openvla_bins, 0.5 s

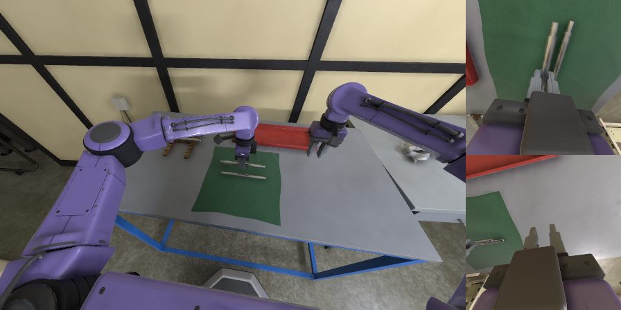R 299 -8 568, 0 67 74, 99 12 -10, 26. L 37 34 617, 0 67 74, -15 73 -66, 13. Base. Head 8 48. Camera 528, 0 -67 -74

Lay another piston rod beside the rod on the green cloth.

128 128 128 128 128 128 71 130 139 139 128 127 129 77 128 128 128 128 128
